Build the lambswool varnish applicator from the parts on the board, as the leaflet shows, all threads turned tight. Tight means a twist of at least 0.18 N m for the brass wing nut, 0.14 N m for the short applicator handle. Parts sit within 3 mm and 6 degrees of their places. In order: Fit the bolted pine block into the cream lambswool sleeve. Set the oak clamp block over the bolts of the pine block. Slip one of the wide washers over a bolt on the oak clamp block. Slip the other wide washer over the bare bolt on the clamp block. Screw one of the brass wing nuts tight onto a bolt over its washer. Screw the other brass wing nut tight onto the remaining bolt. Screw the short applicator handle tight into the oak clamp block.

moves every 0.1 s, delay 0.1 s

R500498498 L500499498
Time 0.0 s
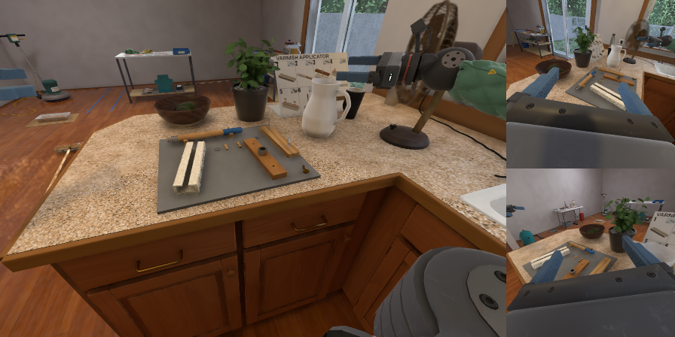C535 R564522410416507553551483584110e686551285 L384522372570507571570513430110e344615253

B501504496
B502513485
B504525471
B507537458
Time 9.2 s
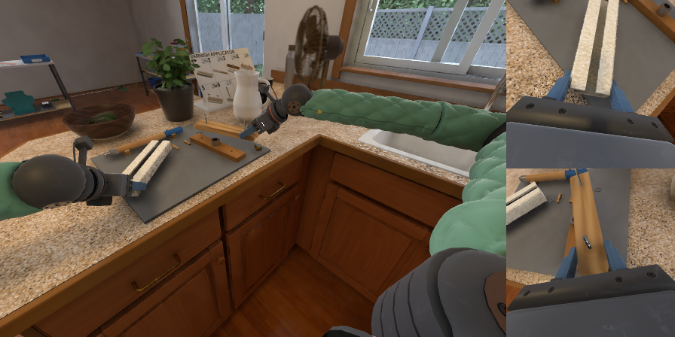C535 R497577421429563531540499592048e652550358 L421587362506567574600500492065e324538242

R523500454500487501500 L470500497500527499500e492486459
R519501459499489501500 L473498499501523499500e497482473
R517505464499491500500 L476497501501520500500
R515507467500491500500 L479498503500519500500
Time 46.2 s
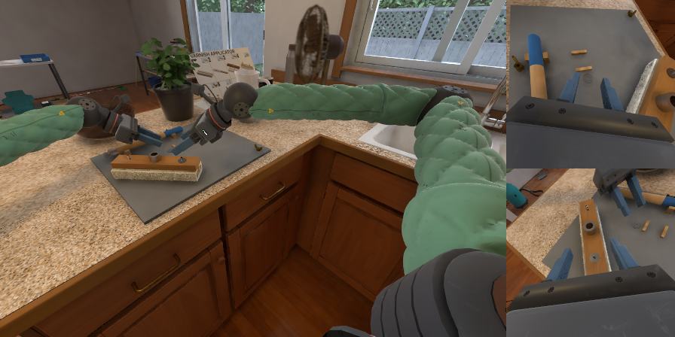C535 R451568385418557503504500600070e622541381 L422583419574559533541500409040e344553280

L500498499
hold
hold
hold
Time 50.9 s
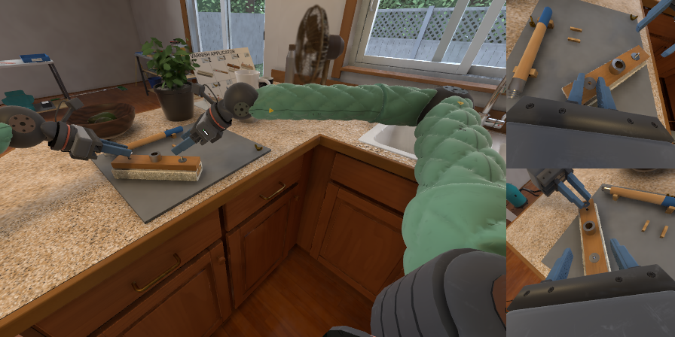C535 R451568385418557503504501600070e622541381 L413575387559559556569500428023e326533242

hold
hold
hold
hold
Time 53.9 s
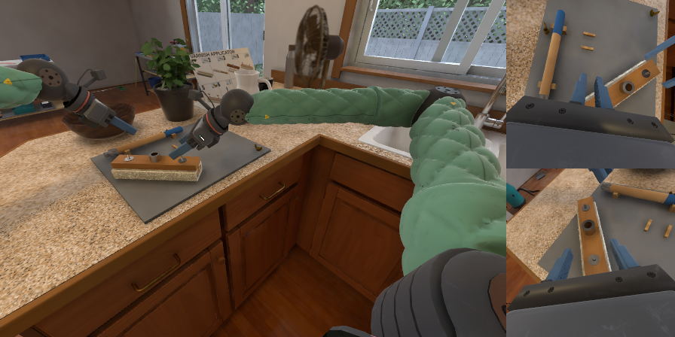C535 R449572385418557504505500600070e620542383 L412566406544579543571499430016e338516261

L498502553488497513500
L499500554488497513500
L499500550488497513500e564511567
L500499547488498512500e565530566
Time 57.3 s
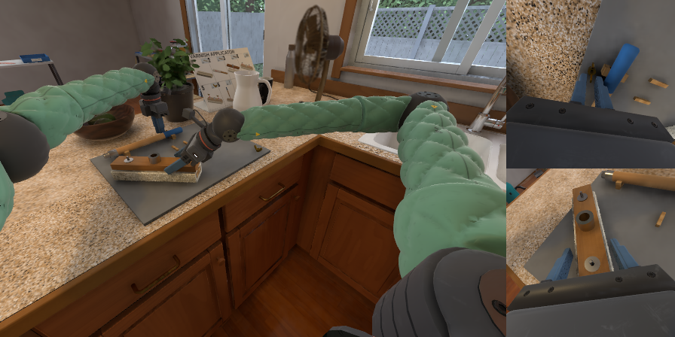C535 R443584384418558504505500600070e614545385 L409593451500600501581500442016e404536323

hold
R500498498500500500460 L501498497500500500484
R500498498500500500460
R499498498500500500460
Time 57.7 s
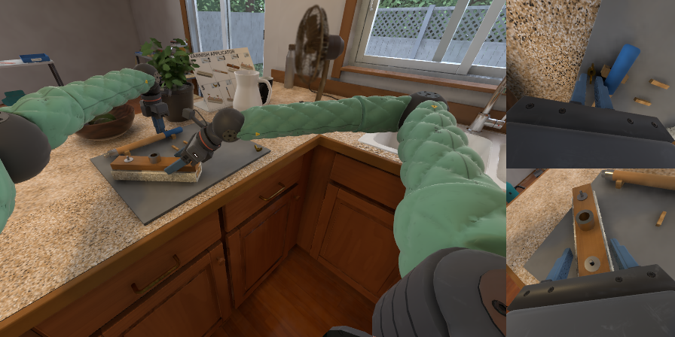C535 R443584384419558504505500600069e614545385 L410593451500600500581500442010e404536323

R499498498500500500460
R499499498500500500490
R500498498500500500490
R500498499500500500490
hold
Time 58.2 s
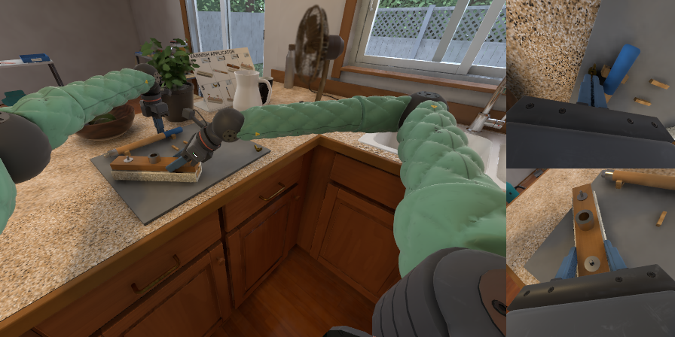C535 R443584384418558504504500600048e614545385 L410593451500600500581500442002e404536323

hold
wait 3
L500486495500498500500
L500472493500493500500
L500461485500480500500
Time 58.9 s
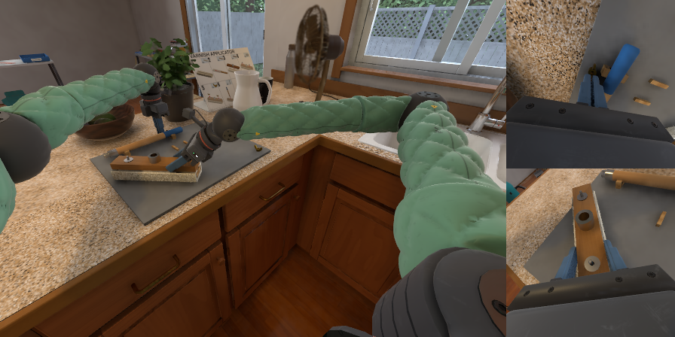C535 R443584384418558503504500600048e614545385 L410589451500600500583500444002e403533322

L501458476500468500500
L501458471501460500500
L502460469500456499500
L502468467500456499500
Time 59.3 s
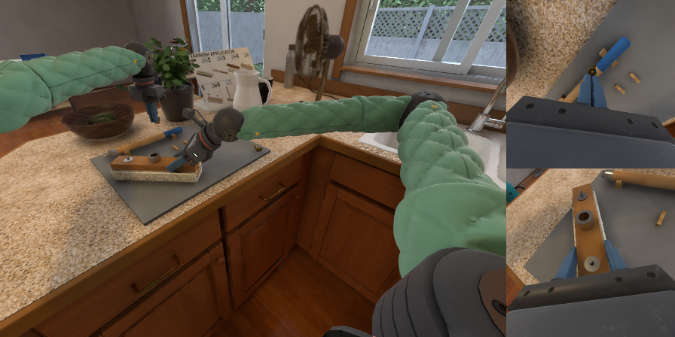C535 R443584384419558504505500600048e614545385 L410574443499600501598501482002e393523315

L503475463500457499500
L503485458500457499500
L502493455499457499500e475485476
L502498451499455499500
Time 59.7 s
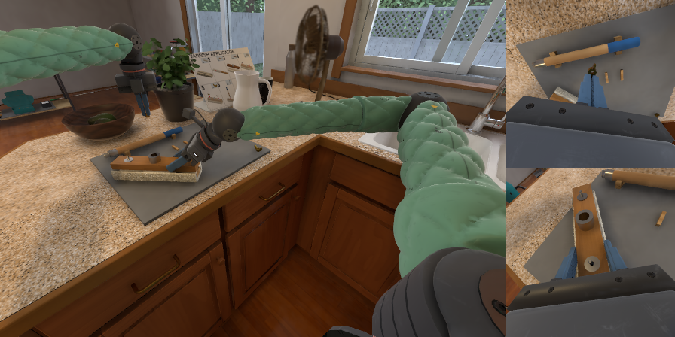C535 R443584385419558504504500600048e614546385 L412564425499600501585500553002e375510300

L503498451499456500500
L504499450500455500500
L504501451500456499500
L503504452500456499500
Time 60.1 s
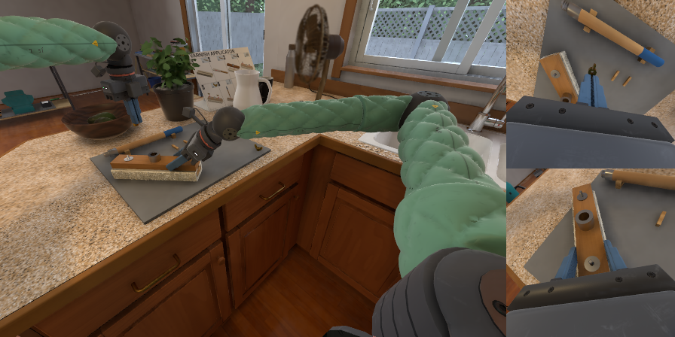C535 R444583385419558504505500600048e614545386 L413563408499600501542500591002e366502289

L502506455499459499500
L502507466499470499500
L501508477499479500500
L501505488500489500500
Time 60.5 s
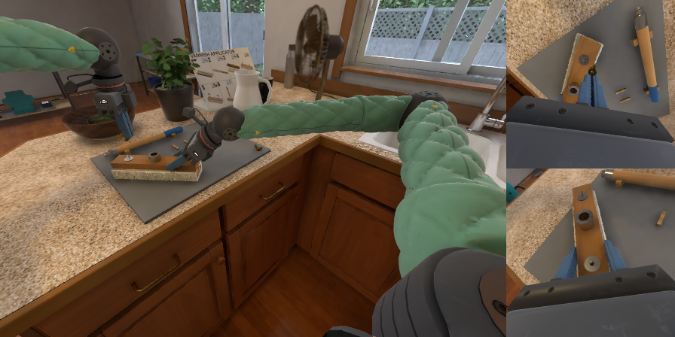C535 R444583385419558504505500600048e614545386 L414566390500600500486500599002e358496277

hold
hold
hold
hold
L500507497e503506508
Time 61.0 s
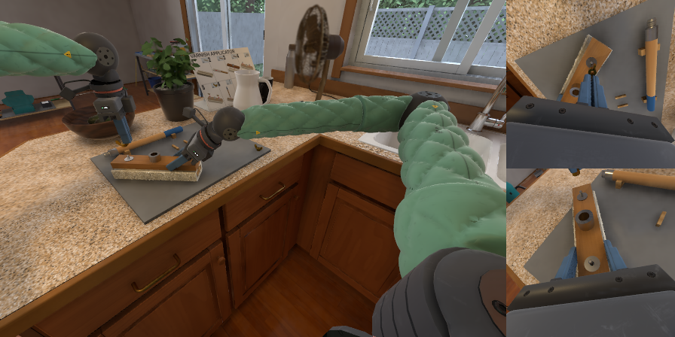C535 R444583385418558504505500600048e614545386 L415567387500600500476500597002e357495275

L500514497
L500515497
L499511498
L499506498
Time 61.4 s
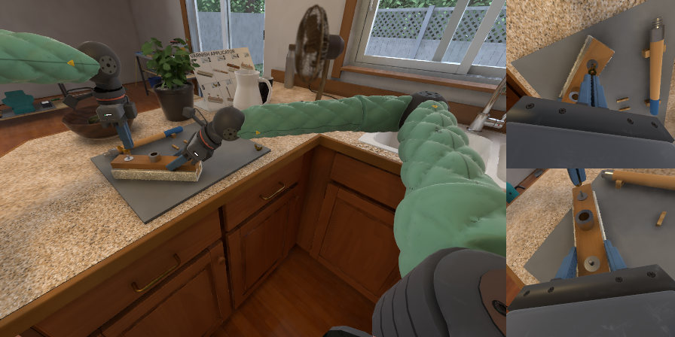C535 R444583385418558504505500600048e614545386 L415572387500600500476500597002e356496276

L500501498
hold
hold
hold
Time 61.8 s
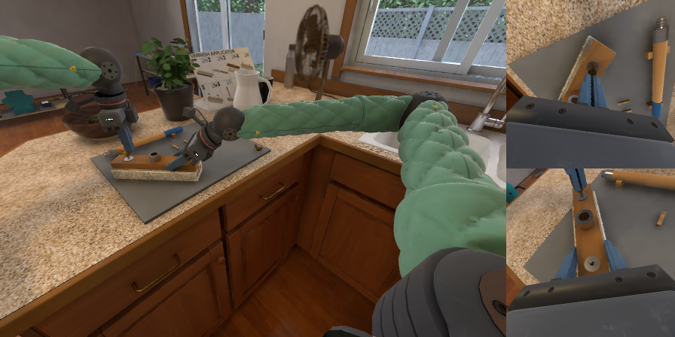C535 R444583385419558504505500600048e614545386 L415574387500600500476500597002e356497276

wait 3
L500498499
L500500500
L500502499
L499504499
L499504498
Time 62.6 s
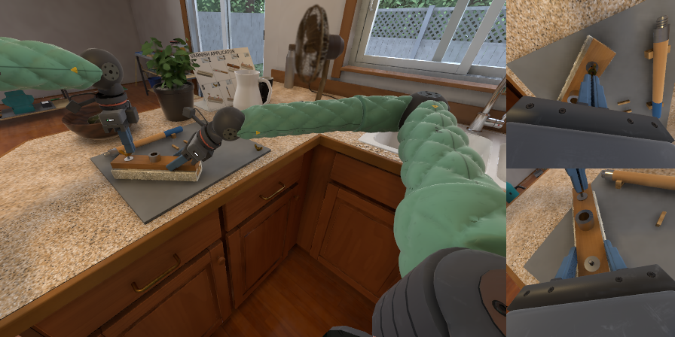C535 R444583385418558504505500600048e614545386 L415575387500600500477500597002e356497276

L500504498
L500503499
L500501499
L500498498
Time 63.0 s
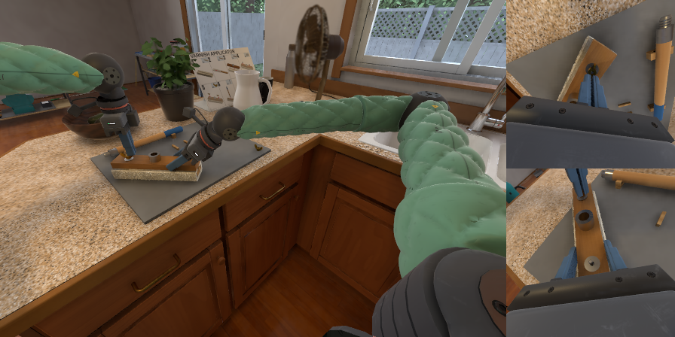C535 R444583385419558504505500600048e614545386 L415577387500600500477500597002e356498277

hold
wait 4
L500499499500502500500
L500499498500512500500
L500499496500523500500
